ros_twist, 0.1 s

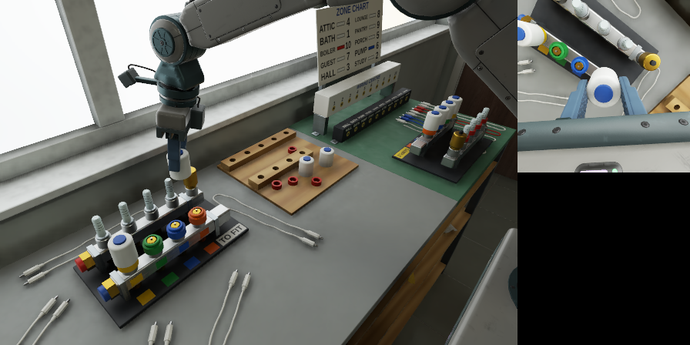R 679 230 224, 12 10 -99, 67 -74 1, 40. Base. Camera 189 502 571, 57 -58 -58, -71 -70 0

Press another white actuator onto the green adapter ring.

twist: {linear: {x: -0.069, y: 0.247, z: -0.046}, angular: {x: 0.03, y: 0.08, z: 0.41}}
gripper: {position: 0.030}
cmd_vel: {linear: {x: 0.000, y: 0.000}, angular: {z: 0.00}}
